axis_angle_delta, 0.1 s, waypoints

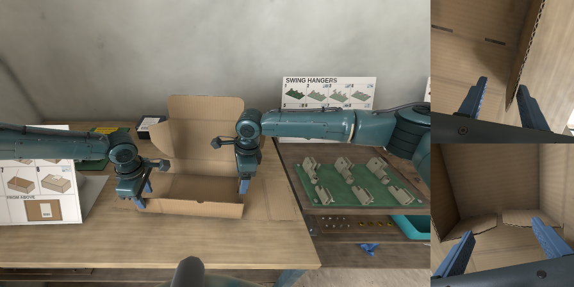R 473 -137 92, 2 1 -100, 100 -9 2, 82. L 455 166 66, 4 -1 -100, -98 19 -5, 43. Base. Camera 112 -10 539, 77 -9 -63, -12 -99 0

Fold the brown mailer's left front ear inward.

right position: -0.1 -0.1 -1.3; rotation: -0.05 1.00 -0.04 1.2; gripper: 8.3
left position: 5.4 -0.6 0.0; rotation: -0.09 -0.18 0.98 14.7; gripper: 4.6
base: 0.0 0.0 0.0
